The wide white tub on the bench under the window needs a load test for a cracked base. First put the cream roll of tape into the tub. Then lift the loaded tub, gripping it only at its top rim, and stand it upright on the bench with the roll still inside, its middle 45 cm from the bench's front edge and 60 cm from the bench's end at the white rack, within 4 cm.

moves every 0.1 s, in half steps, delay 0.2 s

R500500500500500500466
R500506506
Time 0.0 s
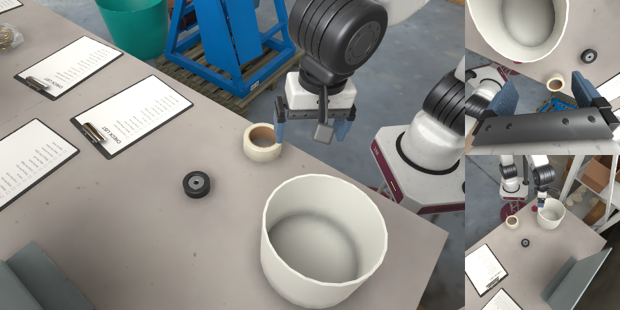C551 R531608353499600498400499494094e655507436

R501514517
R501530536497504500500
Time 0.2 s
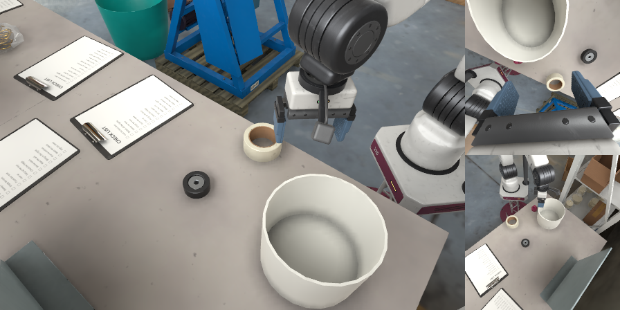C551 R531608353499600498400499494094e655507436

R500548555493510501500
R499560569490516503500
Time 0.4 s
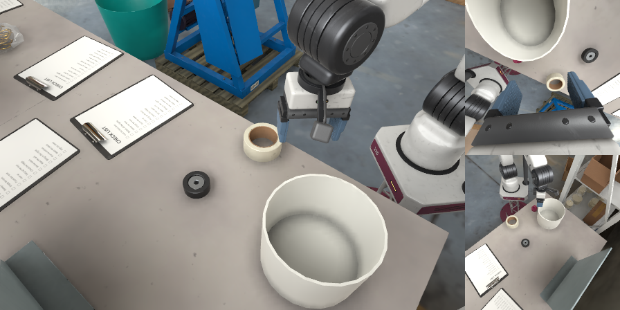C551 R531611356499600497400499495067e656507437

R501562575485522505500
R501566578483528504500
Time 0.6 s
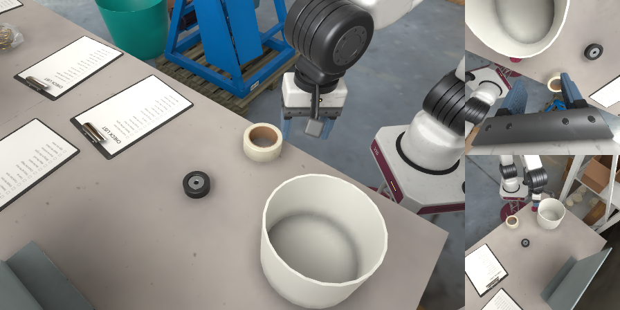C551 R531617364498600493400498501060e657507439

R499566579483528504500
R499566579483528504500
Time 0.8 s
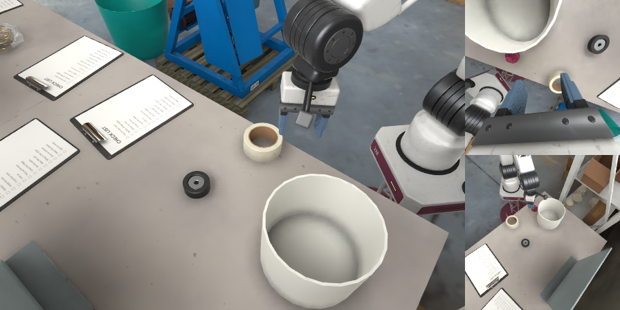C551 R531624372495599487401497511060e660508441

R499564579481528503500
R498566578481528503500
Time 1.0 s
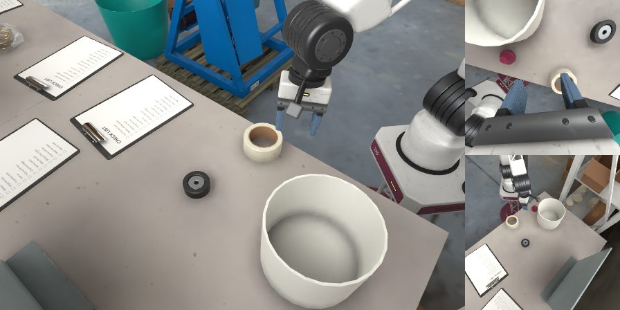C551 R531632380492598481402496521060e662508442

R500568577483528504500
R498568575484528506500
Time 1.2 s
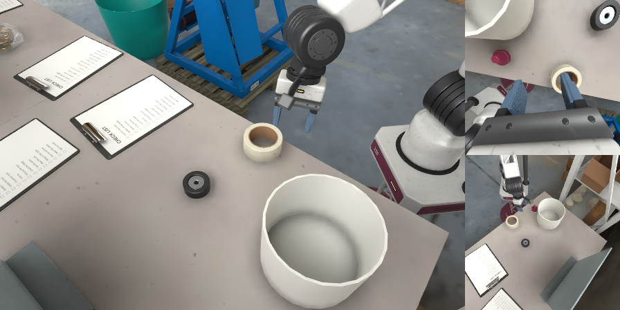C551 R530639389489596475405498532060e662509443

R497572571484526506500
R495572559487520503500
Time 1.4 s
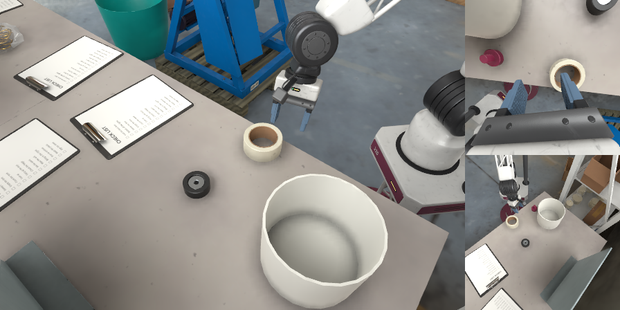C551 R530646397485594470409498541060e662509444

R494566542491512502500
R495552522496506501500
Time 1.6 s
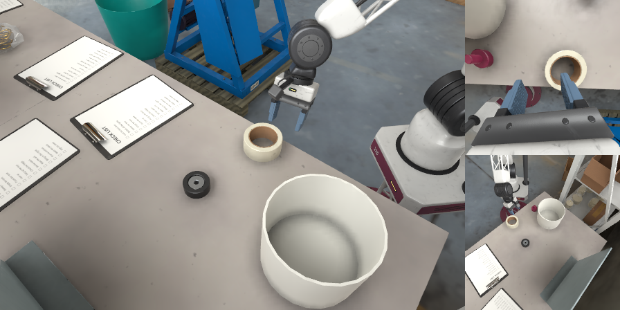C551 R529654404481592466413500549060e660510444

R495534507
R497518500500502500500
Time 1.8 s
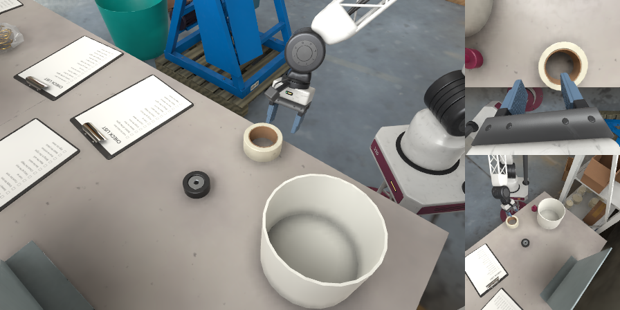C551 R529659406480591465414500551060e658511444

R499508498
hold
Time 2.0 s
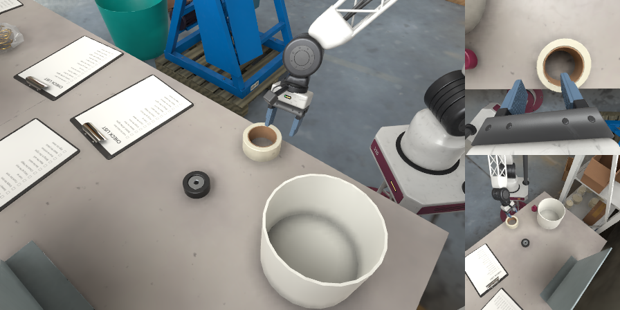C551 R529662406479591465414500551060e654512443

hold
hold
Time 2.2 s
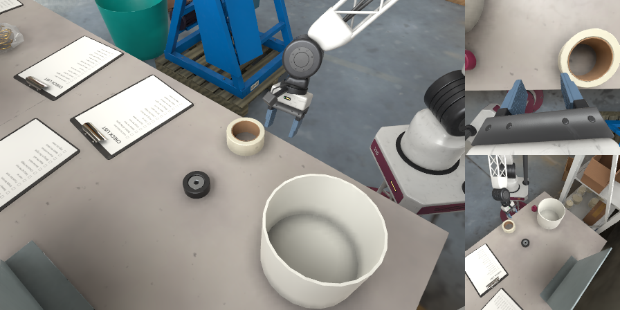C551 R529662406479591465414500552060e654512443

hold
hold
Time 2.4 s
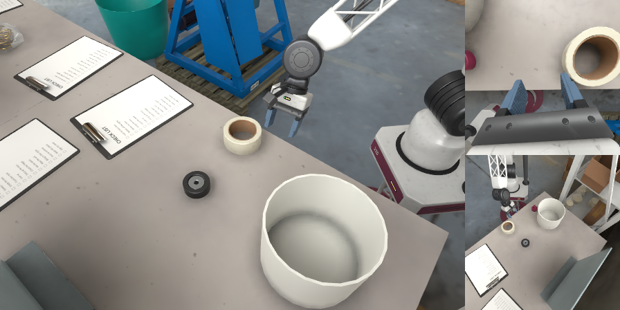C551 R529662406479591465414500552060e654512443

R487500506
R471502512
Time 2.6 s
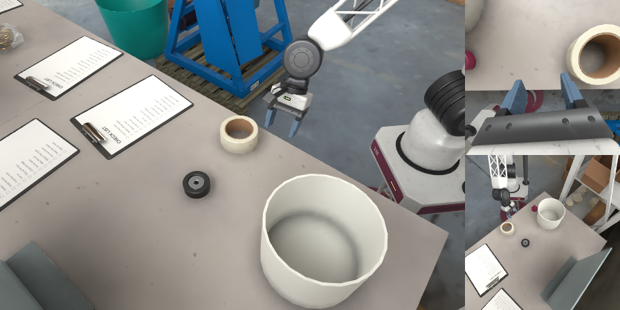C551 R529662406479591465414500552060e654512443

R449506520
R430510526
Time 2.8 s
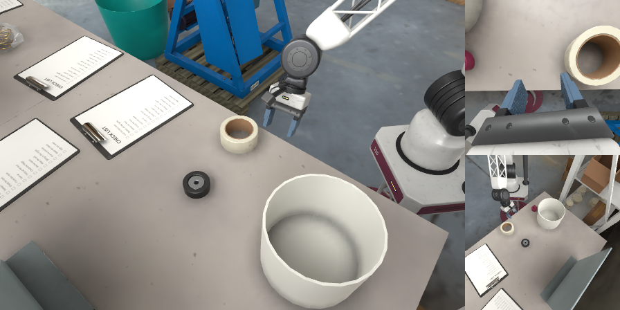C551 R526662407479591465414500551060e651512443

R433522517
R447536506
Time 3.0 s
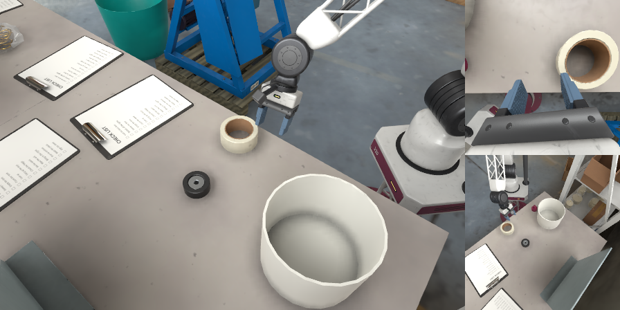C551 R518663410479591465414500551060e645513443

R467548492
R481552484501500502460
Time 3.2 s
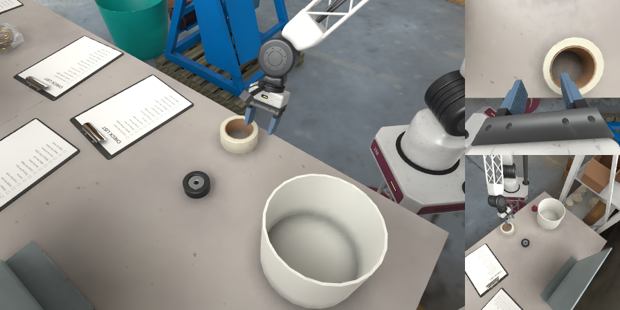C551 R512667411480591465414501551060e637515442

R490542485501500502460
R494528490500500500460
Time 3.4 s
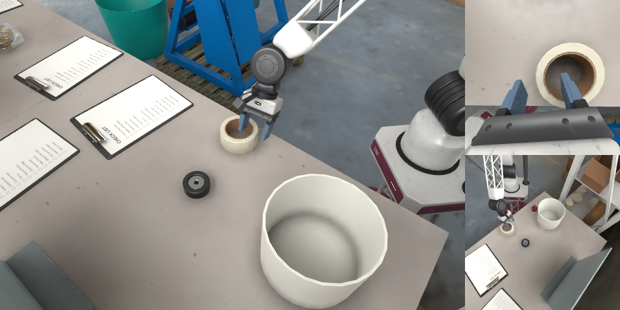C551 R510672409479592465414500551060e631517441

R496514495
R499504498
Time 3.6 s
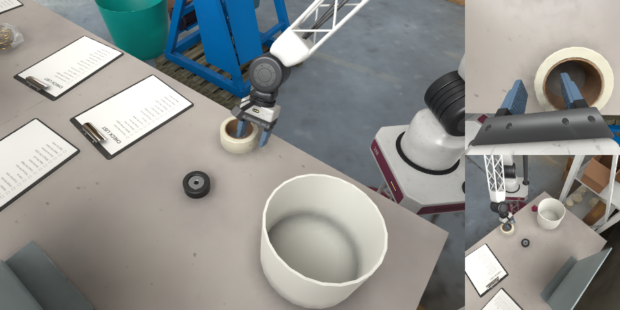C551 R510676408479592466414500551060e628518440

R500500500500500500460
R502498499500500500467
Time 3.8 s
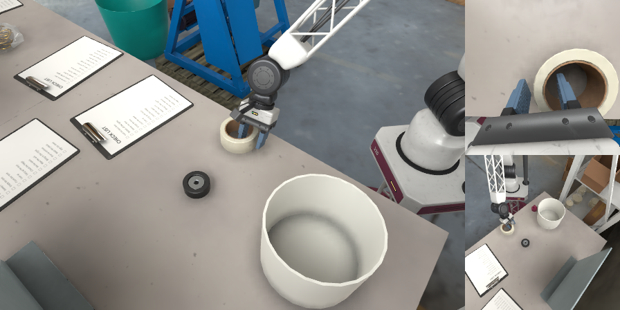C551 R509676408479592465414500551033e628518440

hold
R500500500
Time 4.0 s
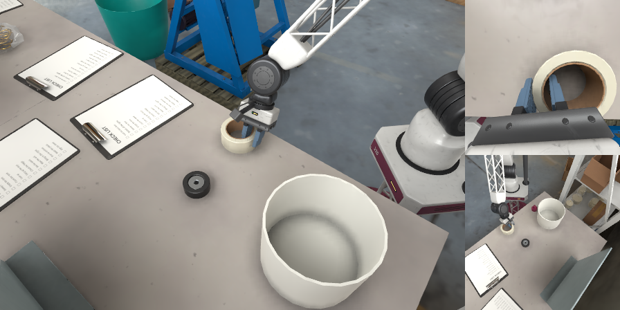C551 R509676408480592465414500551025e628518440

hold
hold
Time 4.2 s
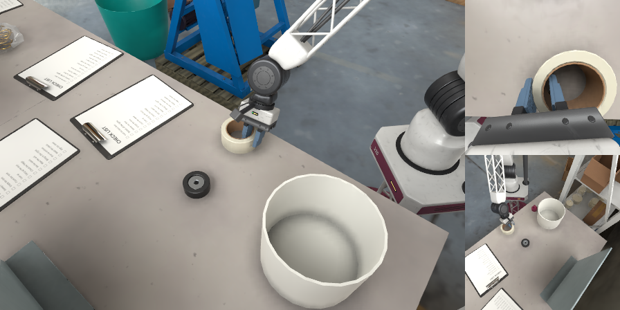C551 R509676408480592465414500551024e628518440

R500484500
R502466499
R502438493
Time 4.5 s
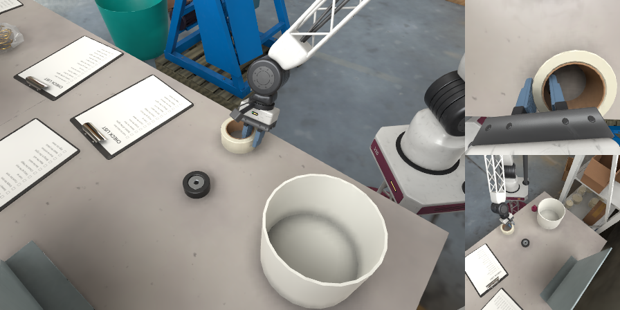C551 R509675408480592465414500551024e629518440

R506418482500498500500
R513408463
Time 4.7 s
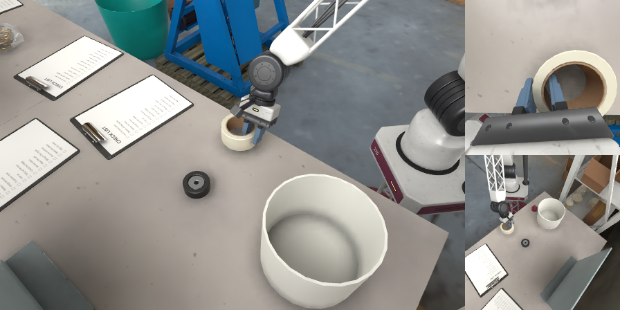C551 R510670407480592465414500552024e633516441

R520414446500496500500
R525424431
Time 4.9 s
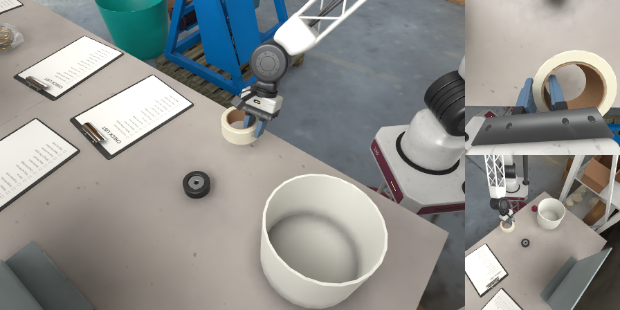C551 R511660403480592465414500551024e640514441

R532434420498496501500
R534442413498496501500
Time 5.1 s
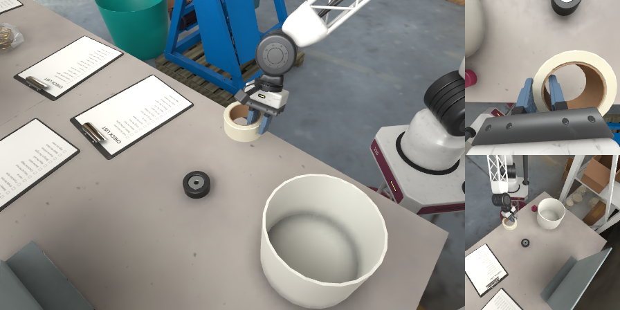C551 R514651396480592465413500550024e646512441

R532446412500494500500
R534452410
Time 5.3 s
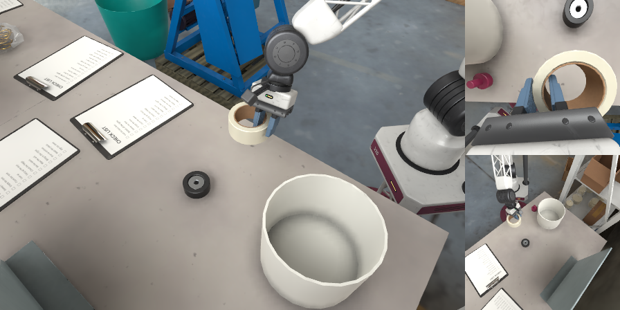C551 R517645387480591464413500548024e651510440

R537454408500496500500
R537458405498496501500
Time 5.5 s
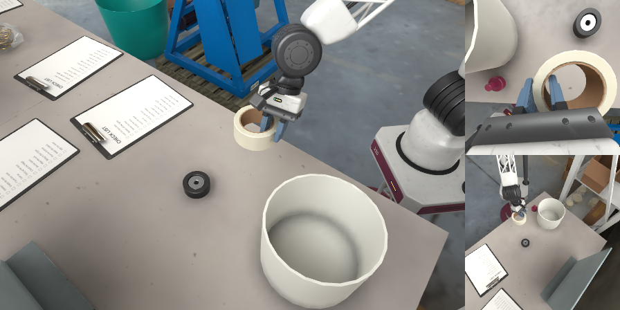C551 R520641380481592465412500547024e653510440

R536466404498496501500
R537472402500496500500
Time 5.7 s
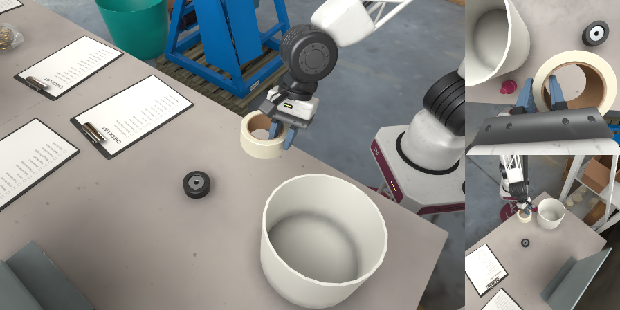C551 R525635368481592464411500546024e657509440

R537476402500494500500
R538484399
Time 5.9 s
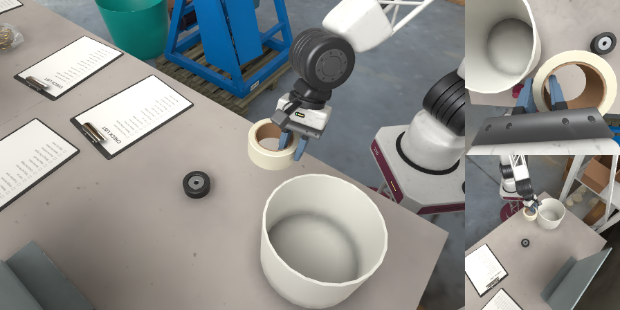C551 R529632357482592464410500545024e658509439

R537492402
R534498413499498498500
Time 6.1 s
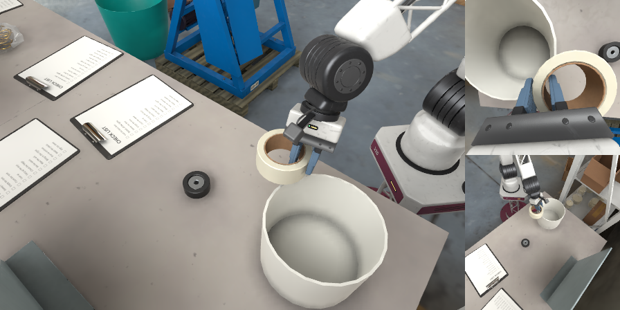C551 R533630347482592464410499543024e658508438

R527500427
R517502449
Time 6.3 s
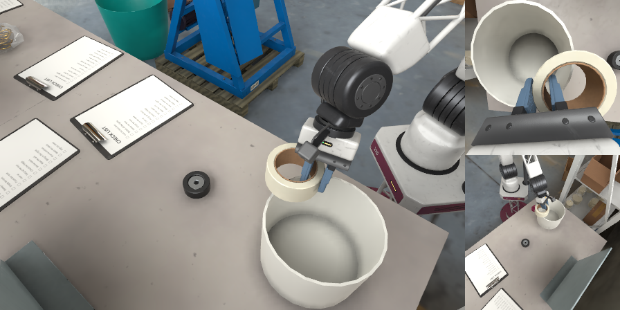C551 R537630337483592464409500543024e657509436

R511500470
R505500488
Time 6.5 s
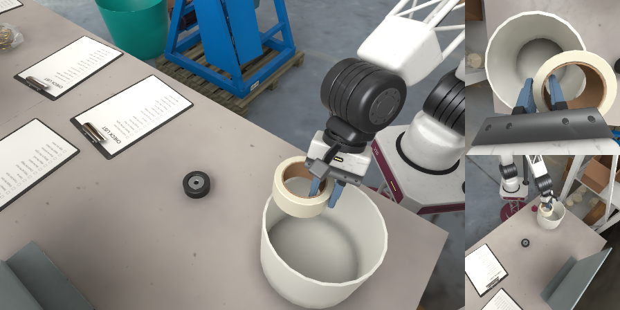C551 R539630331483592464409500542024e656509434

R502500496
hold
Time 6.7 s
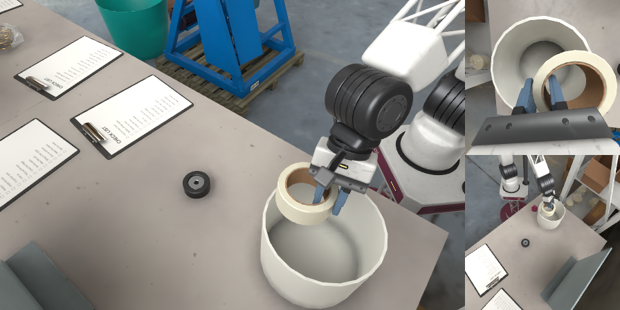C551 R540630330483591463409500542024e655509434

hold
R502504490
R505512478
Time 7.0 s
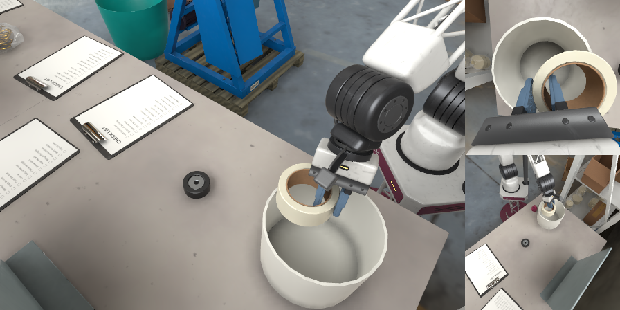C551 R540630330483591463409500542024e655509434

R507534471501498502500
R505556472
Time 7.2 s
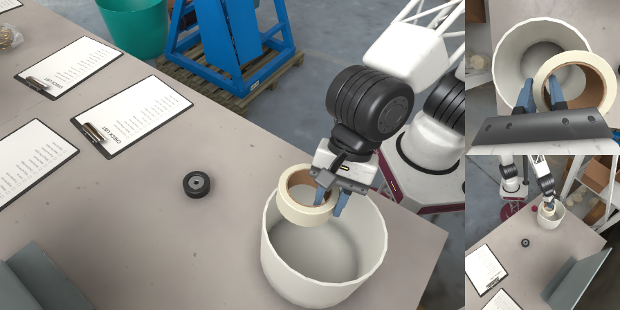C551 R540631328483591463409500542024e654509433

R504578483498500501500
R502592493
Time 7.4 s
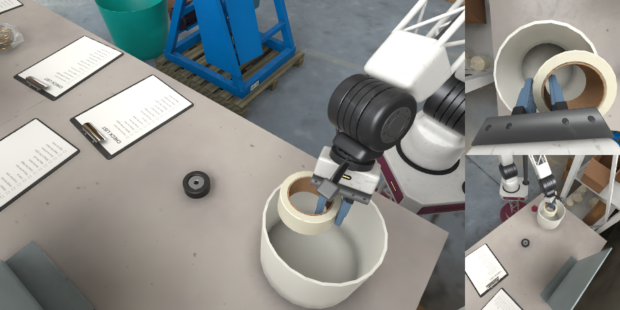C551 R541635325483592464409500541024e651510429

R500598500
R500598500
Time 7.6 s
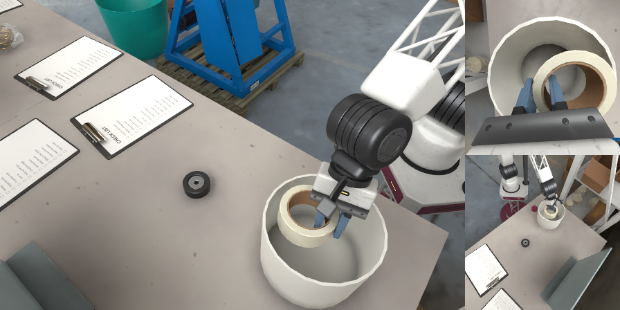C551 R541644323483591463409500542024e647512426

R500590500
R500582500
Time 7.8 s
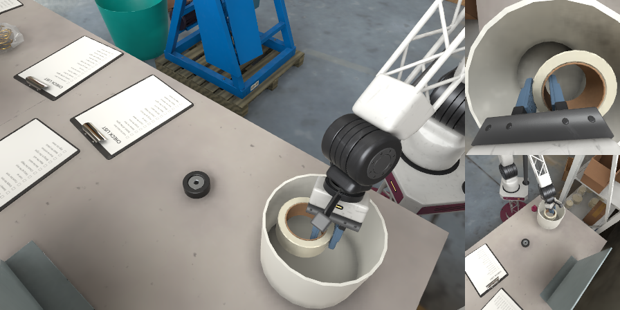C551 R541655323483591463409500542024e642514422

R500564503
R498546501
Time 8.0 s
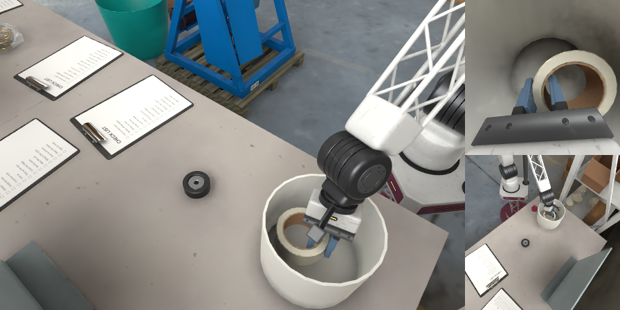C551 R541665323483591463409500542024e638516418

R500534500
R500524500500500500526
